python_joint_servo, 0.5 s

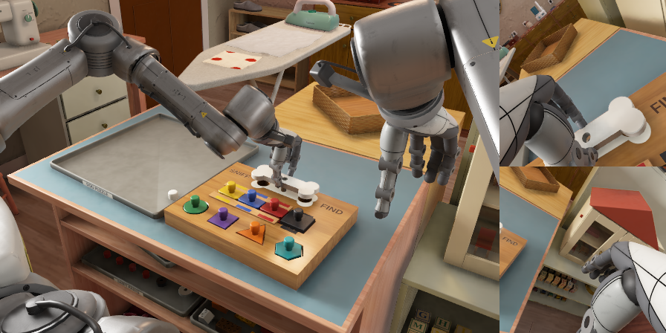R joints 90 92 -54 108 -87 85 -140, 528 -322 291, 0 0 -100, 100 0 0, 104, tips 9 -10 133, 25 112 135, 7 113 135, -11 113 131. L joints 103 41 -100 105 60 -71 105, 708 28 78, 5 1 -100, -98 -17 -5, 17, tips 14 -26 134, 16 -70 135, 7 -48 68, -11 -46 60. Torso joints 543. Camera 33 -536 611, 61 61 -50, 71 -70 1
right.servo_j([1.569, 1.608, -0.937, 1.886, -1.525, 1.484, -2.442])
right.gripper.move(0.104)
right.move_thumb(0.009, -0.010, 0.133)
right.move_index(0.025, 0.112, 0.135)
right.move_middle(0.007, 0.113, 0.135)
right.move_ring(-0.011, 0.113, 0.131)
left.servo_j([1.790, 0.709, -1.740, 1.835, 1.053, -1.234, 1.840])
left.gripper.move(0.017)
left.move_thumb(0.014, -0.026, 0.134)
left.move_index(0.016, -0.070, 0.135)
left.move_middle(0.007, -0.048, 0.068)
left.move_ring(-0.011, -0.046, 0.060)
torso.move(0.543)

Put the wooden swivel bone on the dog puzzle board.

right.servo_j([1.570, 1.608, -0.936, 1.885, -1.525, 1.486, -2.442])
left.servo_j([1.775, 0.696, -1.769, 1.835, 1.022, -1.215, 1.871])
left.gripper.move(0.002)
left.move_thumb(0.013, -0.040, 0.131)
left.move_index(0.018, -0.058, 0.132)
